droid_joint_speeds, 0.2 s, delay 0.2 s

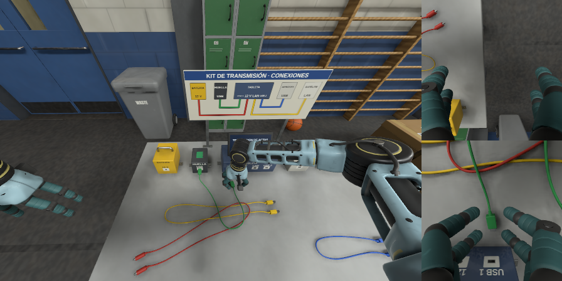R joints 84 32 -109 96 82 -69 -23, 453 -109 55, 0 -1 -100, 0 100 -1, 30, tips 19 -23 131, 19 23 131, -19 22 131, -19 -22 131. L joints 91 113 -80 131 97 -98 -71, 286 429 254, 0 0 -100, 0 100 0, 112, tips 19 66 131, 19 -66 131, -19 -66 131, -19 66 131. Torso joints 736. Base. Camera 134 1 640, 71 -1 -70, -1 -100 0

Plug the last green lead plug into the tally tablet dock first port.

[-0.08, -0.07, -0.13, -0.14, -0.03, 0.19, -0.26, 0.76, 0.000, 0.000, 0.000, 0.000, 0.000, 0.000, 0.000, 0.000, 0.000, 0.000, 0.000, 0.000, -0.01, 0.00, -0.01, 0.00, -0.01, 0.01, 0.00, 0.00, 0.000, 0.000, 0.000, 0.000, 0.000, 0.000, 0.000, 0.000, 0.000, 0.000, 0.000, 0.000, 0.004, 0.000, 0.000, 0.00]
